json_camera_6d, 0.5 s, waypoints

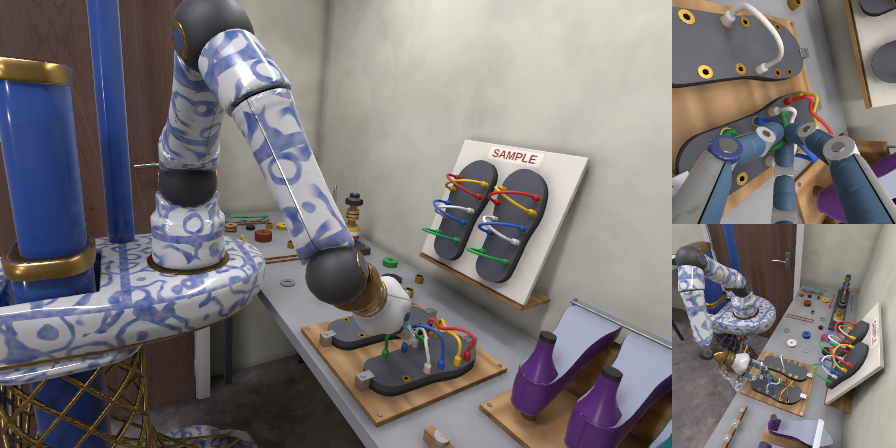R 112 167 644, 44 43 79, 90 -22 -38, 3, tips 0 -9 149, 7 5 149, -9 6 149. Base. Camera 451, 9 -95 -29
{"arm": {"position": [0.112, 0.167, 0.644], "rotation": [-0.010, -0.877, 0.481, 0.898, -0.220, -0.382], "gripper": 0.003, "thumb": [0.000, -0.009, 0.149], "index": [0.007, 0.005, 0.149], "middle": [-0.009, 0.006, 0.149]}, "base": [0.000, 0.000, 0.000]}

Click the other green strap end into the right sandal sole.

{"arm": {"position": [0.102, 0.166, 0.646], "rotation": [-0.260, -0.863, 0.433, 0.951, -0.308, -0.042], "gripper": 0.000, "thumb": [0.000, 0.005, 0.142], "index": [-0.008, -0.005, 0.139], "middle": [0.007, -0.005, 0.139]}, "base": [0.000, 0.000, 0.000]}
